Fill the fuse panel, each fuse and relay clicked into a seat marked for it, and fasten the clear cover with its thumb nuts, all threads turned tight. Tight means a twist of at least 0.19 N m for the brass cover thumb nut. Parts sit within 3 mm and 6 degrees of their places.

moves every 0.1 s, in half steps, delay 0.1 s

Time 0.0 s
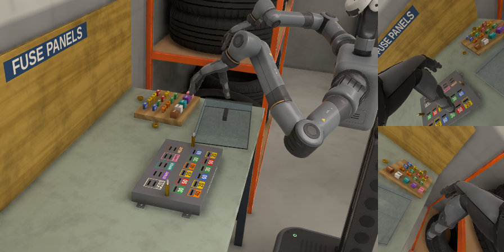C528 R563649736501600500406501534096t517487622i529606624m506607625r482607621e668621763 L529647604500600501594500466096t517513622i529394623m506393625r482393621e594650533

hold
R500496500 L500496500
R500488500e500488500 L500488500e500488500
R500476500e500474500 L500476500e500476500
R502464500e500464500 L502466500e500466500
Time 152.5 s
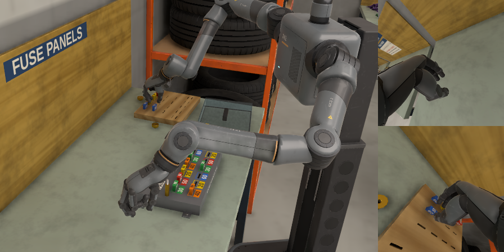C528 R474698694509596526405500531023t517527624i525567625m506567625r487540566e547592719 L480674477500600500594500535031t517476624i526430625m506430624r487460567e592635495

hold
hold
hold
R500510500
R502520500
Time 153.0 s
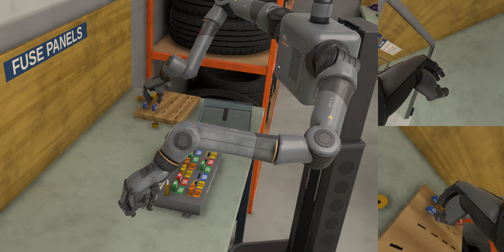C528 R474699694509596526405500531023t517527624i525567625m506567625r487540566e547593718 L480674477500600500594500535031t517476624i526430625m506430624r487460567e592635495

R502526500502500500500
R500528500t500503500i500497500m500497500
R500524500t500505500i500495500m500495500
R500516500t500505500i500495500m500495500
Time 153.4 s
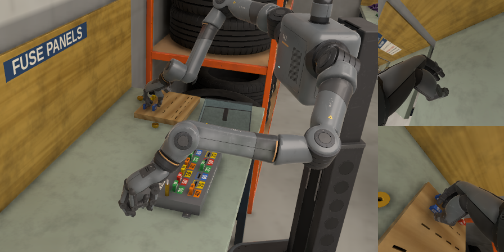C528 R474704694509596527405500531023t517527624i525566625m506566625r487540566e545596717 L480674477500600500594500535031t517476624i526430625m506430624r487460567e592635495

Rt500505500i500495500m500495500
Rt500504500i500495500m500495500
R502500500t500504500i499495500m500495500
Rt500505500i499494500m500494500
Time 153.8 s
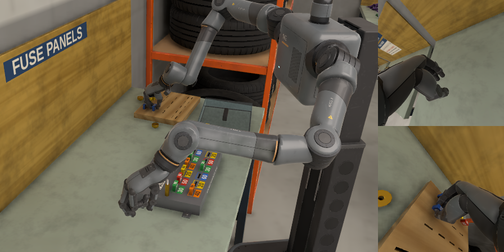C528 R474706694509596527405500531010t517533624i525560625m506560625r487540566e544597717 L480674477500600500594500535031t517476624i526430625m506430624r487460567e592635495

Rt500500499m500494500
Rt502515495i499492497m500493496r500500499
Rt504531486i499486493m500487492r500500497
Rt506543477i498481490m500482488
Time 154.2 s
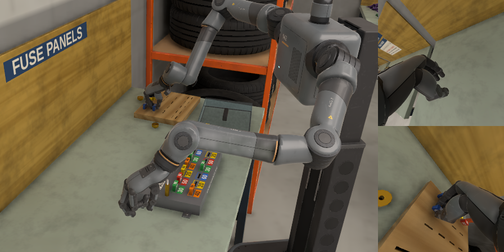C528 R474706694509596527405500531006t517533624i524556625m506556625r487540566e544597717 L480674477500600500594500535031t517476624i526430625m506430624r487460567e592635495

Rt506540477r500500497
Rt507540478i498479490m500481489r500500497
R500496500t507539478r500500497
R500484500r500500497
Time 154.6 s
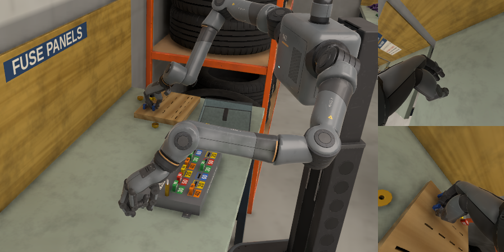C528 R474706694509596527405500531003t516537623i524557625m506556624r487540563e544597717 L480674477500600500594500535031t517476624i526430625m506430624r487460567e592635495

R500466500e509476507
R502438498i498478489r500501497e516462509
R506416489
R518418464500498500500
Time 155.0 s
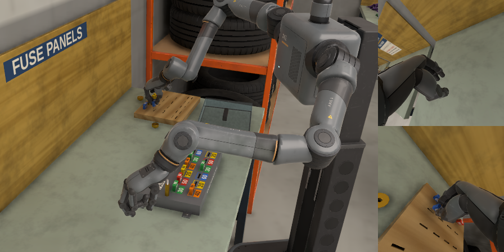C528 R474698694509596527405500531003t516537623i524557625m506556624r487540559e547592718 L480674477500600500594500535031t517476624i526430625m506430624r487460567e592635495

R528434436r500501499
R537458417
R542482404e472496476
R544492399500500498500r500501499e462500470
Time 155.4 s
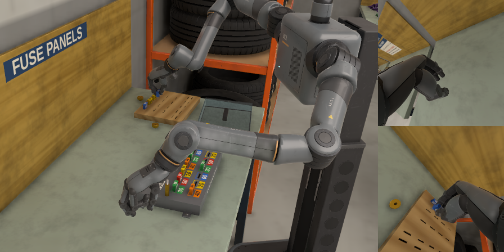C528 R480684682508596527405499530003t516537623i524557625m506556624r487542557e550587720 L480674477500600500594500535031t517476624i526430625m506430624r487460567e592635495

R544494399e457504465
R544494401500498498500e454506457
R544494401e453508451
R544494399e449510442
